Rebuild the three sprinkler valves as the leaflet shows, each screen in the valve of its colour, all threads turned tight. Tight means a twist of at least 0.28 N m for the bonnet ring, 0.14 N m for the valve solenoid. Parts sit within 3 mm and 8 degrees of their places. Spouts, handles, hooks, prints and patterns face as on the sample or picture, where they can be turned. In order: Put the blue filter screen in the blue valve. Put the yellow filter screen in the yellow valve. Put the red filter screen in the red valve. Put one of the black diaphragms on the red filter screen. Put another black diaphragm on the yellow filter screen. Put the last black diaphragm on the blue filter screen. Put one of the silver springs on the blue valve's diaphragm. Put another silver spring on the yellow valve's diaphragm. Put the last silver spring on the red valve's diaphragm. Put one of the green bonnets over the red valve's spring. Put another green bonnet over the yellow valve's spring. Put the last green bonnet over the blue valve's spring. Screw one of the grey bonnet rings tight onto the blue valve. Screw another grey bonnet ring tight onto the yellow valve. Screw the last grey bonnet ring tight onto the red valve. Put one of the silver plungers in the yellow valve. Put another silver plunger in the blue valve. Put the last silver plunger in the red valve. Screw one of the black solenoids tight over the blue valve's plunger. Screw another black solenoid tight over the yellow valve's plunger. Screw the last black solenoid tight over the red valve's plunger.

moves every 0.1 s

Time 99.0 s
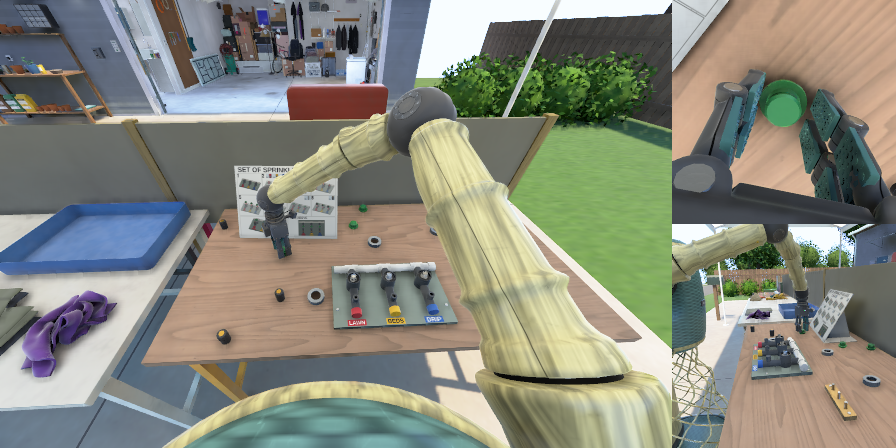C541 R447658398500600500550500413044e537532356 E500541

hold
hold
hold
R500495500
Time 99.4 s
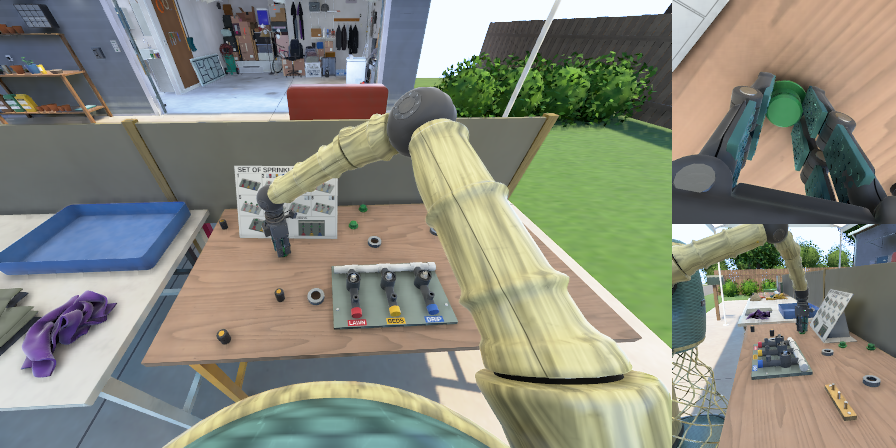C541 R447658398500600500550500413028e537532356 E500541

R501487499500500500495
R508479496
R518476490e520478493
R529477485e529475492
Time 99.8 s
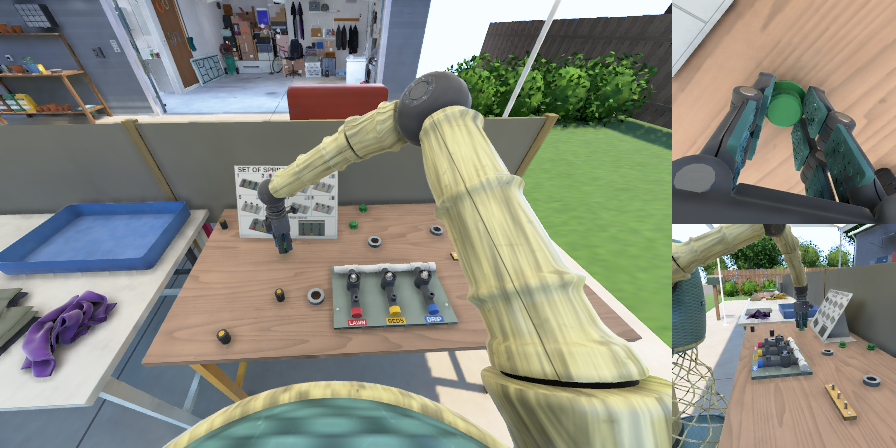C541 R451650396500600500550500413028e542525353 E500541

R538481480e535474490
R542485477e537475489
R544489476e537477488
R545490476e537478487
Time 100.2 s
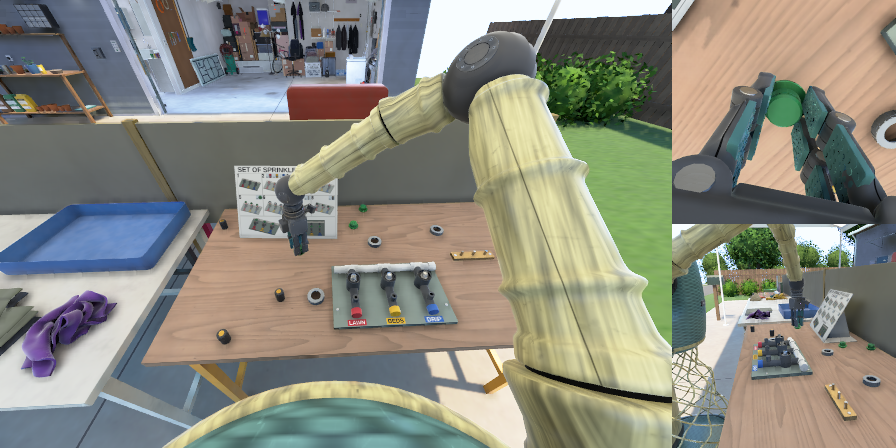C541 R468644387499600501550501413028e558514348 E500541

R545491476e537480485
R544491476e537481484
R544491476e537482483
R545491476e537483481
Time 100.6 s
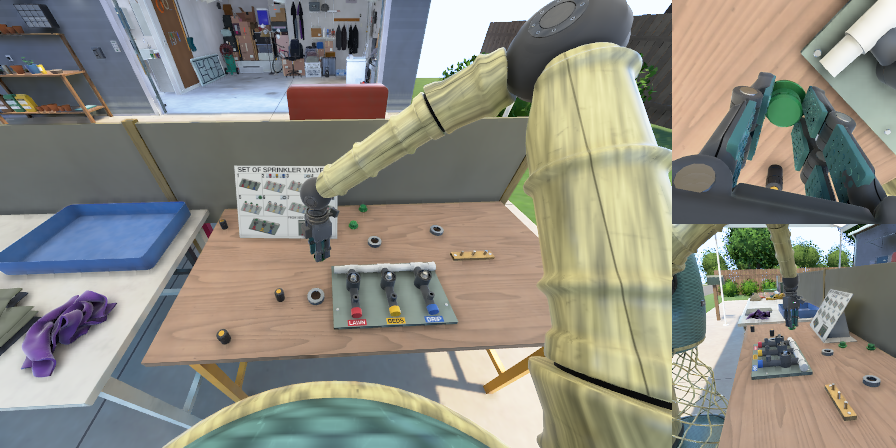C541 R485640378499600501550501414028e574505341 E500541

R545491476e538484480
R544492476e537486479
R542493477e536488479
R537496480e532492481
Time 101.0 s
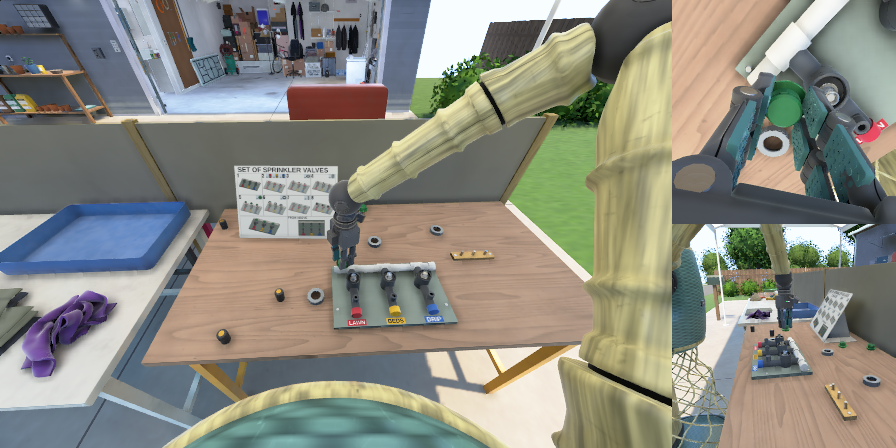C541 R507636366499600501550501413028e591498332 E500541

R530499484e524495486
R520503489e515498492
R511504495
R505504498
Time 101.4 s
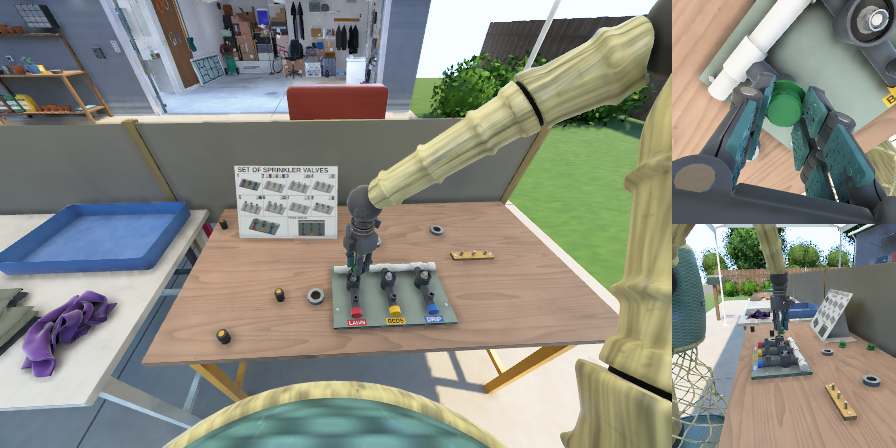C541 R517637361500600500550500413028e598497327 E500541

hold
hold
hold
R498500499
R497501498
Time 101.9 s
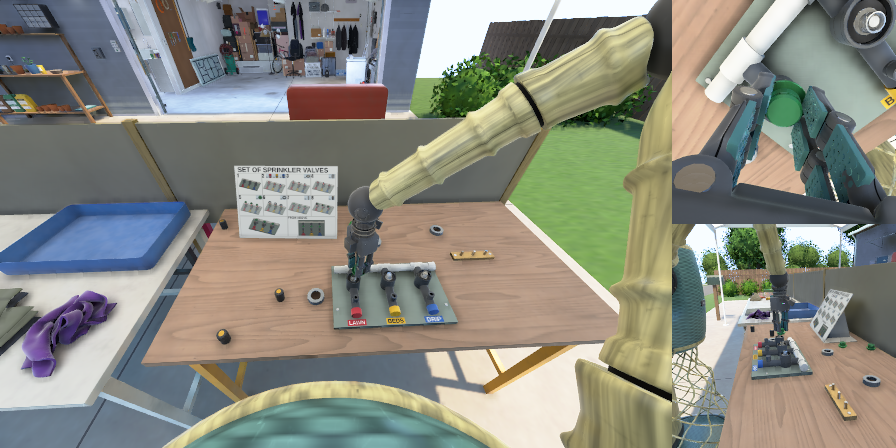C541 R517637361500600500550500413027e598497328 E500541

R496501498
R495501498
R495501497
R495501497
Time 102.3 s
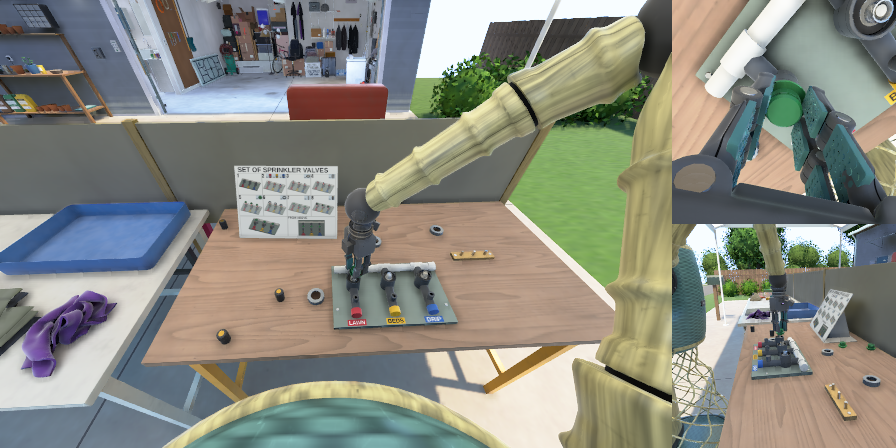C541 R515638360500600500550500413027e596497328 E500541

R495502498
R496503498
R498503498
R499504499
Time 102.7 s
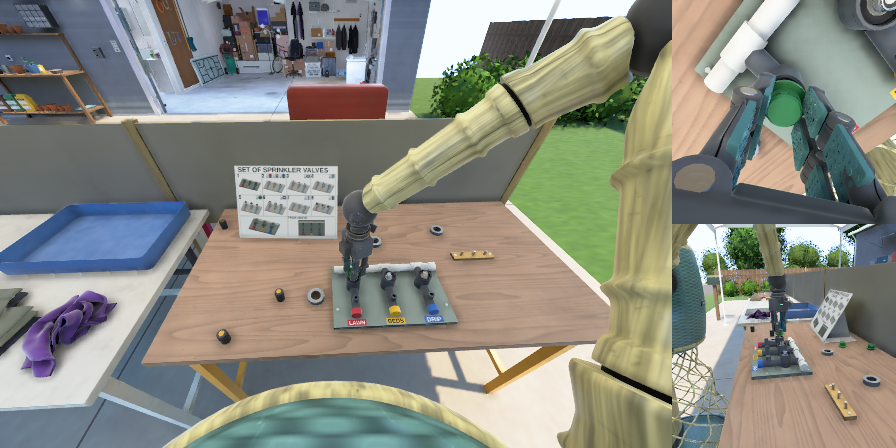C541 R513639359500600500550500413027e594496329 E500541

R500505500
R500506500e500504504
R500505500
R500505500
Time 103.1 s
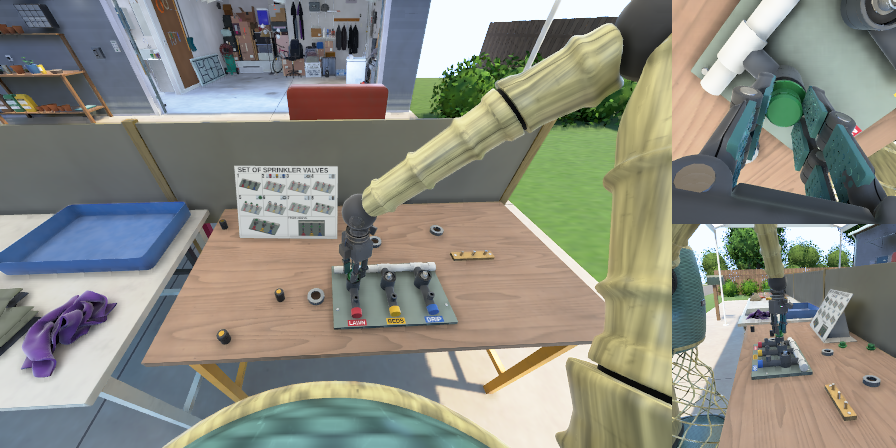C541 R513641359500600500550500414027e593498330 E500541

R499505500
R499506500
R500504500
hold
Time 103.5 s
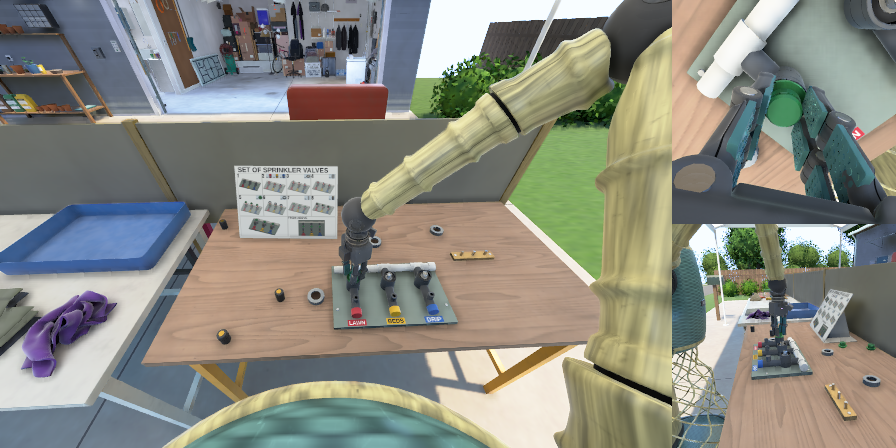C541 R513644359500600500550500413028e592499332 E500541

hold
hold
R500501500500500500510
hold
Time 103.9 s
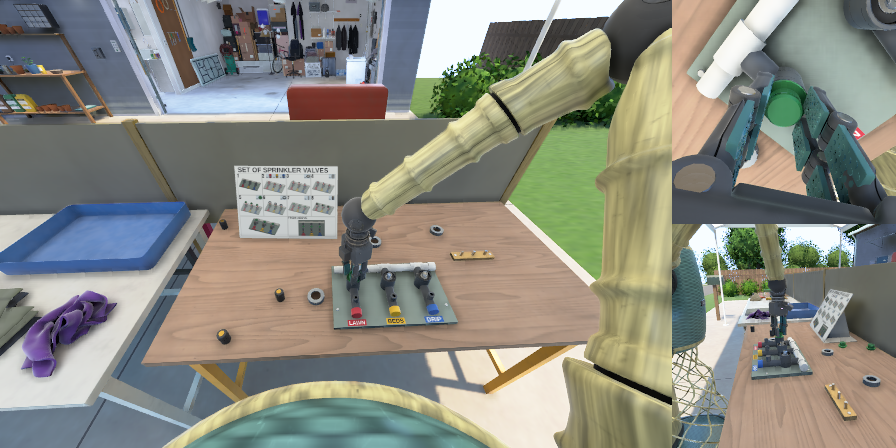C541 R513644359500600500550500413037e592499332 E500541

hold
hold
R500494500
R500486500e507495493
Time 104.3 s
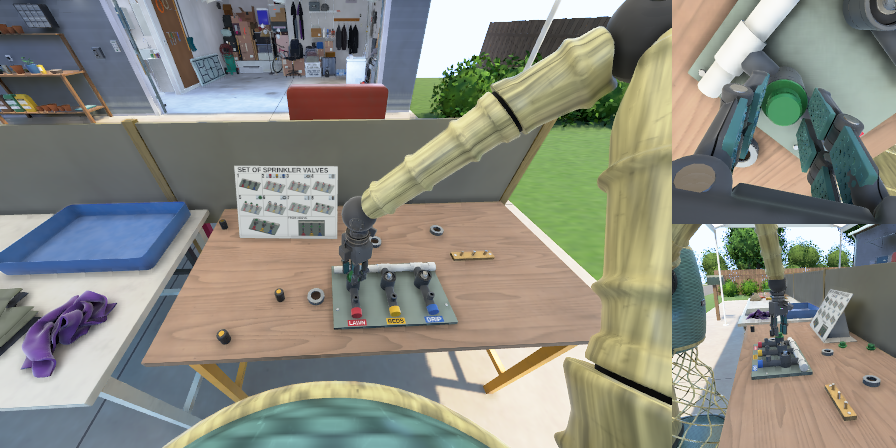C541 R513642359500600500550500413038e592498331 E500541

R500482507500500500517e511497493
R501484520e510503497
R502491535e508510504
R503500546e504517512
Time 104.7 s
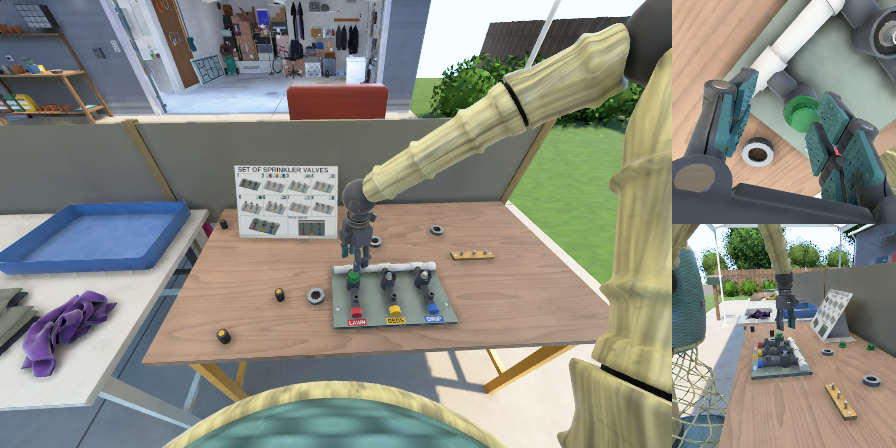C541 R514636370500600500550500413055e596499330 E500541

R503506551e500521517
R502509552e498523518
R503510552e496523518
R503510551e494523518
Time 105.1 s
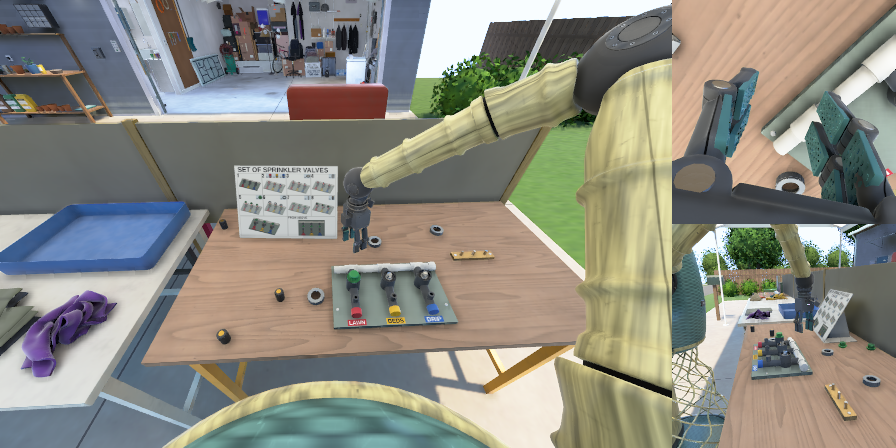C541 R515639390500600499550499413055e596509338 E500541

R503509551e493524518
R503510552e491524517
R503510552e490526517
R503510552e489527517
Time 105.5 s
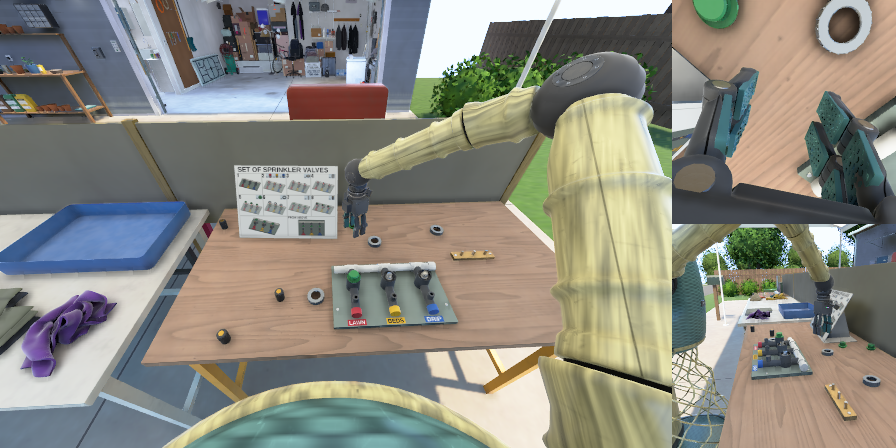C541 R517644415500600499550499413055e593520346 E500541

R503510551e487527517
R502511549e485527517
R502511543e486526515
R501512533e487522512
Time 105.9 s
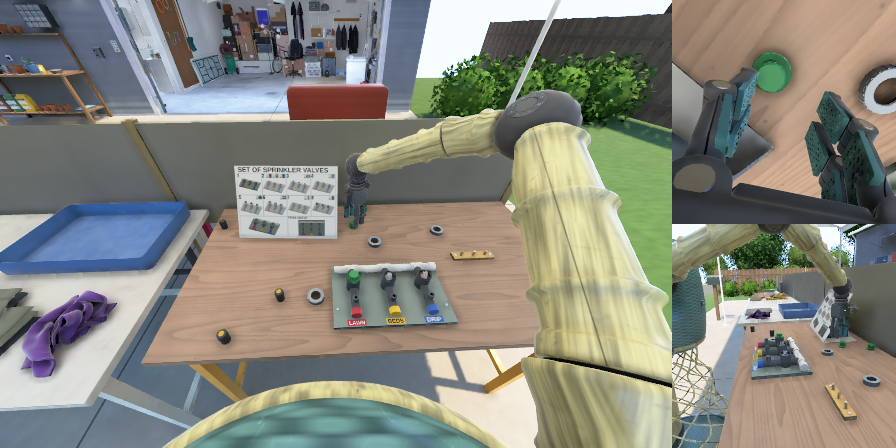C541 R518649435500600499550499413055e587533353 E500541

R501511521e491516508
R500508512e495509504
R500504505e498504502
R500502501
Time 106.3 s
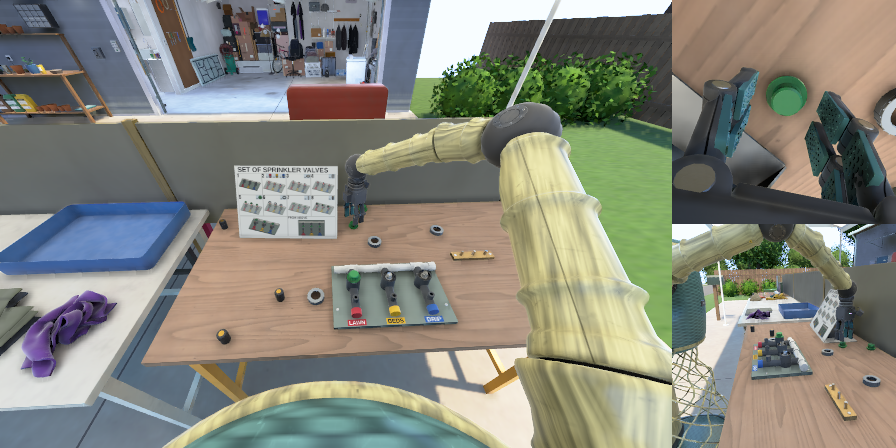C541 R518652439500600499550500413055e584538356 E500541

hold
hold
hold
R499504498501500499500
R499509496
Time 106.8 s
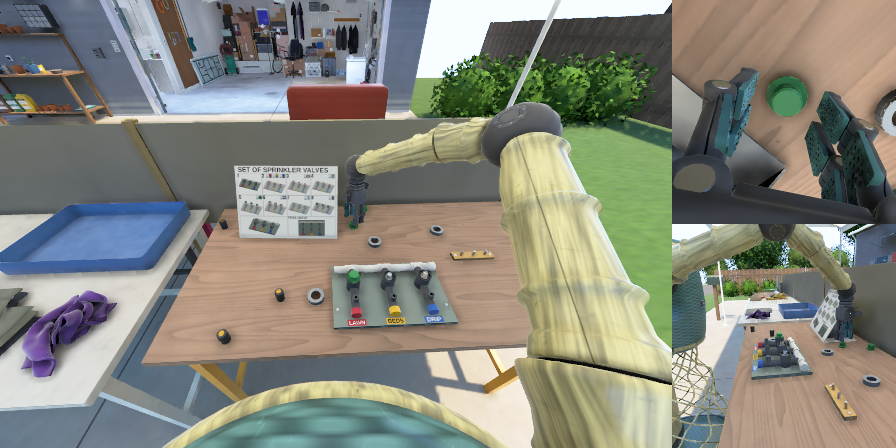C541 R518652439500600500550500413055e584538356 E500541

R500511496
R501511499500500500488
R500509500
R499506500
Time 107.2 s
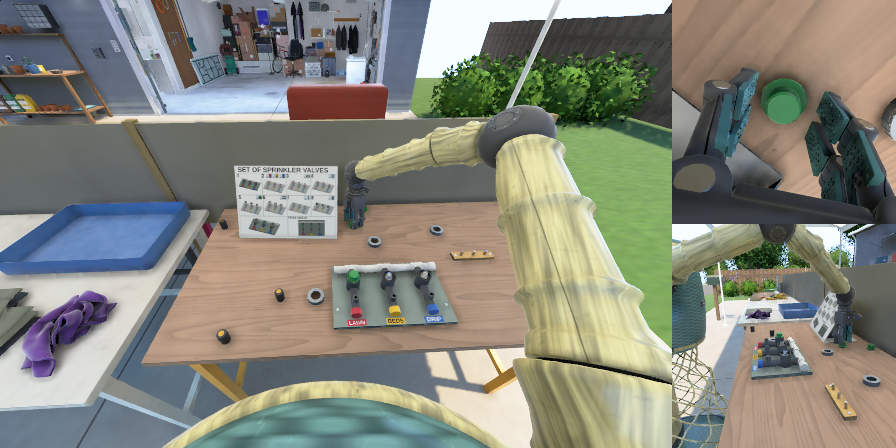C541 R518657438500600500550500413055e583540356 E500541

hold
hold
R501500500
hold
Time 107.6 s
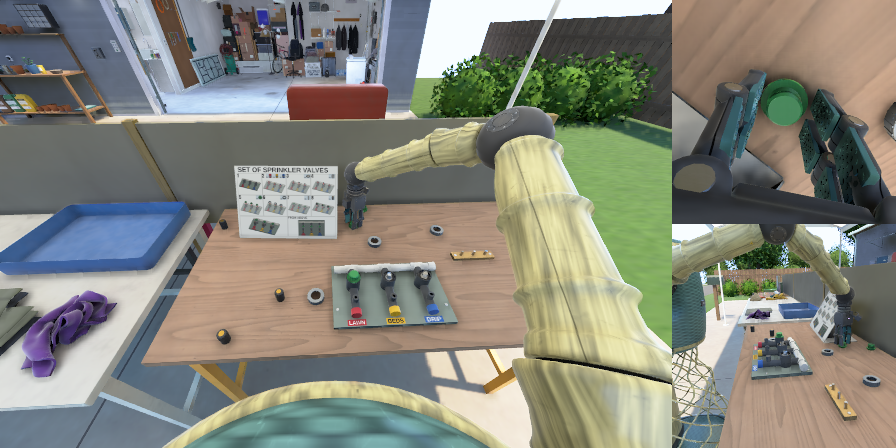C541 R518658438500600501550500413043e583540356 E500541

hold
hold
R500500500500500500481
hold
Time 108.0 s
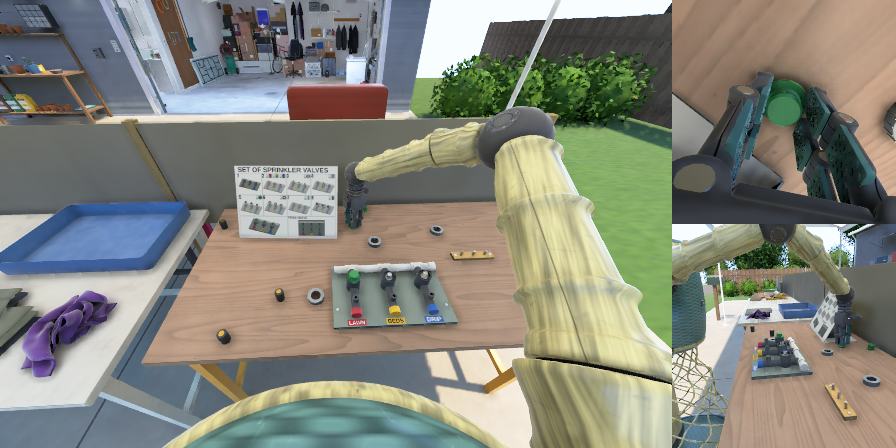C541 R518658438500600501550500413028e583540356 E500541

hold
hold
R500496499
R501488497500500500495e506495497
R504482488
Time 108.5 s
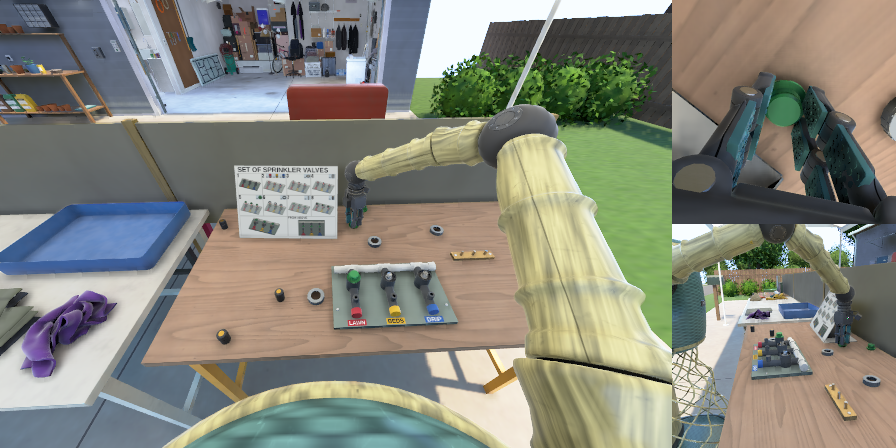C541 R518656438501600501550500413028e584539356 E500541

R508481475
R512483464499500500500
R515485457e528474481
R516488454e530475479
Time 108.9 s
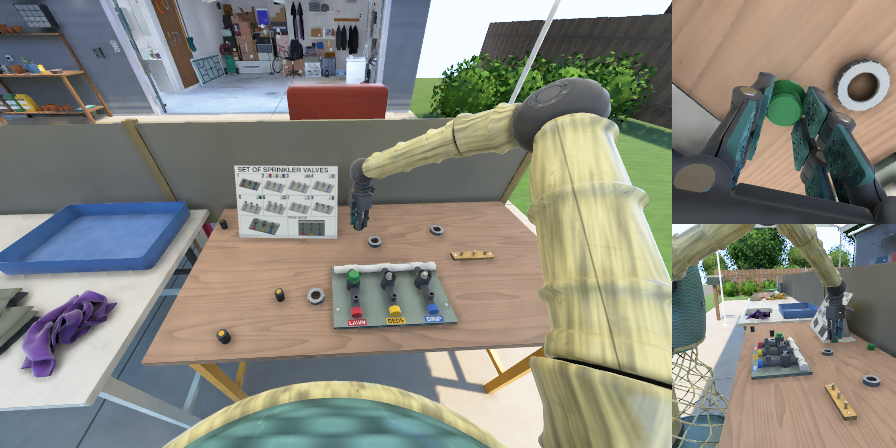C541 R523648424501600501550500414027e593527349 E500541

R517488453e528475477
R517488452e526475476
R517488452499500500500e525476475
R516488453e525478475
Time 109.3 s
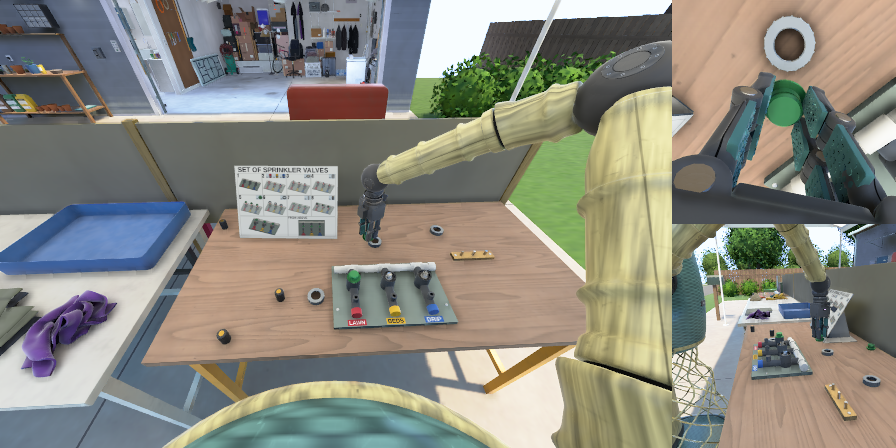C541 R531643403500600501550501414027e605516338 E500541

R517489453e524480474
R517489453e522481474
R516489452e522482473
R516489453e523483472
